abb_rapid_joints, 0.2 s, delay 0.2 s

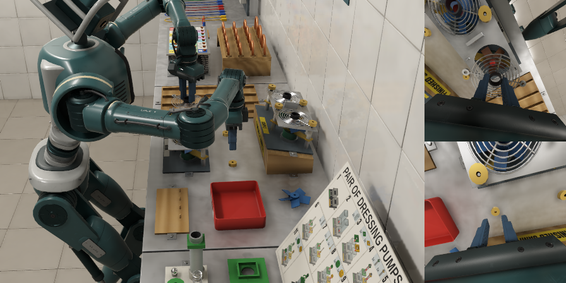R joints 93 32 -91 100 -88 90 -108, 454 -108 83, 1 -1 -100, 6 100 -1, 28. L joints 116 36 -102 124 -71 82 -54, 337 103 143, 0 0 -100, -66 75 0, 27. Torso joints 354. Base. Camera 223 -1543 942, 10 86 -51, 99 -12 0
T_ROB_R: MoveAbsJ [92.6,32.0,-91.2,100.3,-88.3,90.3,-108.4], vmax, fine, tool0;
T_ROB_R: g_MoveTo 28.1;
T_ROB_L: MoveAbsJ [115.8,36.4,-102.4,124.2,-71.1,81.6,-54.4], vmax, fine, tool0;
T_ROB_L: g_MoveTo 26.8;
Set_torso [353.9];
Set_base [0.0,0.0,0.0];

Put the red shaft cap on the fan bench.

T_ROB_R: MoveAbsJ [98.5,22.9,-88.2,102.3,-81.7,94.0,-97.0], vmax, fine, tool0;
T_ROB_L: MoveAbsJ [117.2,55.1,-105.7,125.8,-73.7,87.1,-70.4], vmax, fine, tool0;
T_ROB_L: g_MoveTo 0.0;
